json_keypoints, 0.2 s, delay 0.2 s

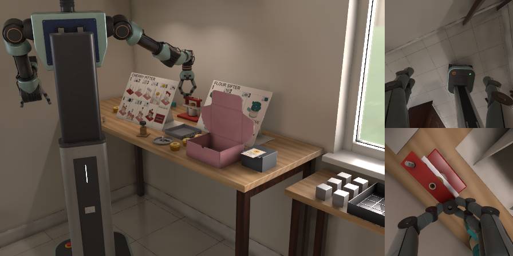R 415 -678 149, 0 0 -100, 22 98 0, 18, tips 0 -17 145, 12 19 146, -12 16 146. L 472 211 159, 0 0 -100, 0 -100 0, 126, tips 0 75 145, 12 -74 147, -12 -74 147. Base. Camera -2021 75 796, 90 -29 -32, -31 -95 -1
{"right": {"points": [415.6, -677.8, 269.3, 410.9, -696.1, 149.3, 419.2, -659.0, 149.3], "thumb": [0.0, -17.4, 144.7], "index": [11.5, 19.1, 146.0], "middle": [-11.5, 16.4, 145.5]}, "left": {"points": [472.3, 210.4, 278.8, 472.0, 137.5, 158.7, 472.0, 283.6, 158.9], "thumb": [0.0, 75.1, 145.4], "index": [11.5, -74.1, 146.5], "middle": [-11.5, -74.1, 146.5]}, "base": [0.0, 0.0, 0.000]}

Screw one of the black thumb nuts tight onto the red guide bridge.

{"right": {"points": [412.5, -676.5, 269.9, 401.9, -680.2, 149.9, 422.5, -671.5, 149.9], "thumb": [0.0, -2.4, 138.8], "index": [11.5, 6.4, 142.0], "middle": [-11.5, 6.8, 142.5]}, "left": {"points": [472.2, 210.9, 278.7, 471.9, 138.0, 158.6, 471.9, 284.1, 158.8]}, "base": [-0.2, 0.0, 0.000]}
